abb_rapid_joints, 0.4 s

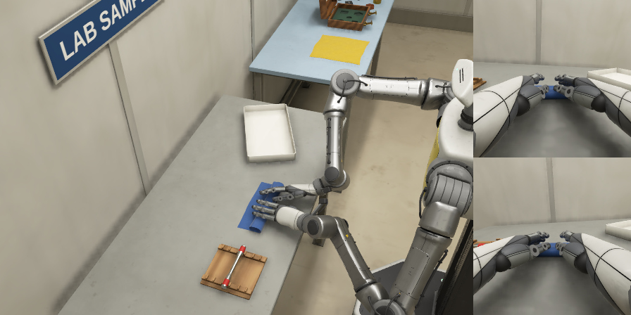R joints 98 12 -108 102 -163 68 -12, 573 187 0, 27 63 -73, 96 -18 20, 39, tips 30 105 101, 29 155 105, 5 165 110, -17 158 103. L joints 6 43 -30 127 13 -46 78, 572 184 1, 28 -63 -73, -96 -19 -21, 39, tips 30 -104 101, 29 -155 104, 4 -165 110, -17 -158 103. Torso joints 689. Base. Camera 211 1315 1305, 33 -68 -66, -92 -39 -5
T_ROB_R: MoveAbsJ [97.6,12.1,-107.5,101.5,-163.2,67.7,-12.5], vmax, fine, tool0;
T_ROB_R: g_MoveTo 39.2;
T_ROB_R: Set_thumb [30.4,104.6,101.2];
T_ROB_R: Set_index [28.8,154.6,104.6];
T_ROB_R: Set_middle [4.6,165.4,110.3];
T_ROB_R: Set_ring [-17.2,158.1,102.6];
T_ROB_L: MoveAbsJ [5.9,42.8,-29.7,127.2,13.0,-46.2,77.9], vmax, fine, tool0;
T_ROB_L: g_MoveTo 39.5;
T_ROB_L: Set_thumb [30.3,-104.3,101.5];
T_ROB_L: Set_index [28.8,-154.7,104.4];
T_ROB_L: Set_middle [4.5,-165.1,110.1];
T_ROB_L: Set_ring [-17.1,-158.2,102.9];
Set_torso [689.2];
Set_base [0.0,0.0,0.0];

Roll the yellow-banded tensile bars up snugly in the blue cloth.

T_ROB_R: MoveAbsJ [96.6,12.8,-107.9,95.2,-163.3,61.1,-14.1], vmax, fine, tool0;
T_ROB_R: g_MoveTo 39.3;
T_ROB_R: Set_thumb [30.3,103.9,101.9];
T_ROB_R: Set_index [28.6,154.9,104.8];
T_ROB_R: Set_middle [4.4,165.7,110.2];
T_ROB_R: Set_ring [-20.2,155.4,106.5];
T_ROB_L: MoveAbsJ [11.0,41.7,-30.3,120.5,16.4,-44.5,76.7], vmax, fine, tool0;
T_ROB_L: Set_thumb [30.3,-104.4,101.4];
T_ROB_L: Set_middle [4.4,-165.2,110.0];
T_ROB_L: Set_ring [-20.9,-154.7,107.3];
